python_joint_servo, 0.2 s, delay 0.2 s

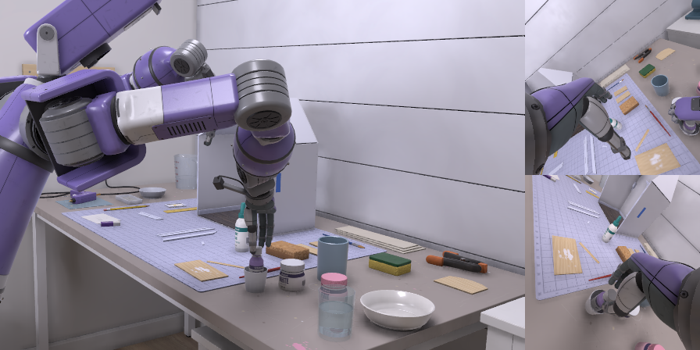R joints -39 138 45 111 70 -23 36, 517 -106 108, 0 0 -100, 71 70 0, 37, tips 15 21 124, 21 73 125, 4 73 125, -12 73 122. L joints 127 30 -72 106 65 -98 70, 540 47 335, 0 0 -100, -100 0 0, 96, tips 15 12 123, 21 -106 124, 4 -106 125, -13 -107 122. Torso joints 388. Camera -282 -1177 482, 60 79 -16, 80 -60 3
right.servo_j([-0.688, 2.400, 0.793, 1.934, 1.220, -0.400, 0.633])
right.gripper.move(0.037)
right.move_thumb(0.015, 0.021, 0.124)
right.move_index(0.021, 0.073, 0.125)
right.move_middle(0.004, 0.073, 0.125)
right.move_ring(-0.012, 0.073, 0.122)
left.servo_j([2.209, 0.517, -1.262, 1.844, 1.142, -1.715, 1.225])
left.gripper.move(0.096)
left.move_thumb(0.015, 0.012, 0.123)
left.move_index(0.021, -0.106, 0.124)
left.move_middle(0.004, -0.106, 0.125)
left.move_ring(-0.013, -0.107, 0.122)
torso.move(0.388)

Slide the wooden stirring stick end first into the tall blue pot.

right.servo_j([-0.620, 2.371, 0.830, 1.962, 1.367, -0.463, 0.522])
right.gripper.move(0.040)
right.move_thumb(0.015, 0.019, 0.124)
right.move_index(0.021, 0.074, 0.125)
right.move_middle(0.004, 0.074, 0.125)
right.move_ring(-0.012, 0.074, 0.122)
